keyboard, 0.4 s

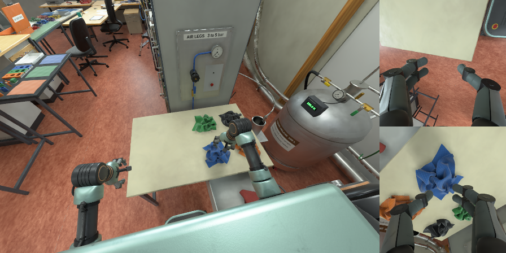R 184 665 372, -12 98 15, -91 -17 38, 37, tips 0 -28 145, 12 27 147, -12 27 146. L -324 631 210, -7 94 34, 19 35 -92, 58, tips 0 38 146, 12 -37 146, -12 -37 147. Base. Head -12 52. Camera 1594, 0 79 61, 100 0 0

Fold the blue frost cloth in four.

R> d6 f7 w16 q15 l2 x1
